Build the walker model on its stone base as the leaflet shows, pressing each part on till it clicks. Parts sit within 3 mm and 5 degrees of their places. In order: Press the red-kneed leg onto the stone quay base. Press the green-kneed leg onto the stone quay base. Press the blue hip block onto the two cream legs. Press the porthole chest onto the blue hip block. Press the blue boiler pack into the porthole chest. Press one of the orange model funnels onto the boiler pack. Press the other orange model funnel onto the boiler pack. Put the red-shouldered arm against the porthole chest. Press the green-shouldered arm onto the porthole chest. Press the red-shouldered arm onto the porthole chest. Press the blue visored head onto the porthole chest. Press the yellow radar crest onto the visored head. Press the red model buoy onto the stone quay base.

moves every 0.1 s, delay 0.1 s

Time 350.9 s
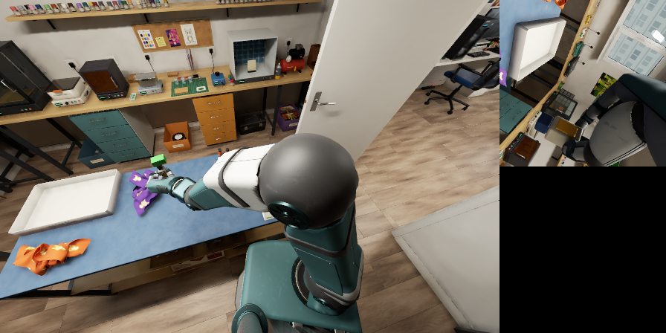C554 R426628339465530589407498464008t516531624i516563625m507545563e519540275 E507553

R541533535502510503500
R541535533502510503500
R540537531502510502500
R540539528502509502500
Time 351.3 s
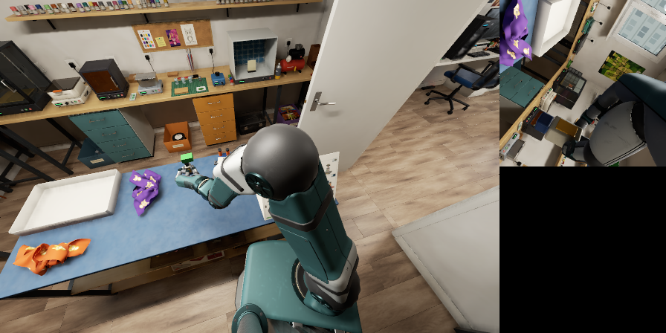C554 R443642353477527594403494478008t516531624i516563625m507545563e515545285 E507553

R538541525502509502500
R532540521502508501500
R524535517501506501500
R514521509
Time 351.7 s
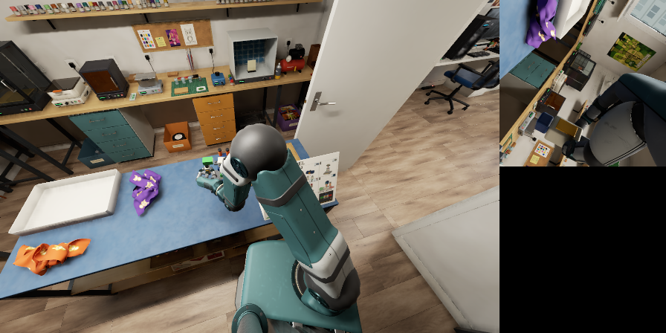C554 R457658362487524596401493489008t516531624i516563625m507545563e508556299 E507553

R506508503
hold
hold
R496509506
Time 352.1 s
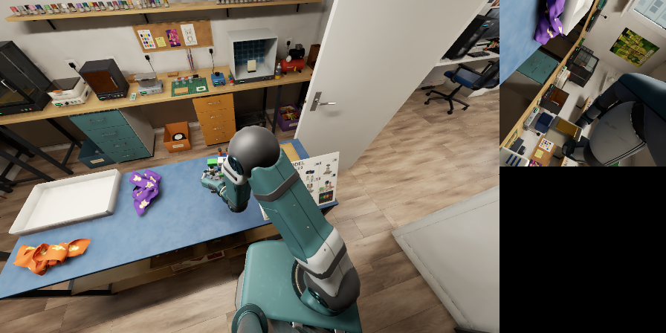C554 R459662364489524596401492491008t516531624i516563625m507545563e507561304 E507553

R491519511
R487529517500500500500
R485533522500501500500
R488531525500502500500
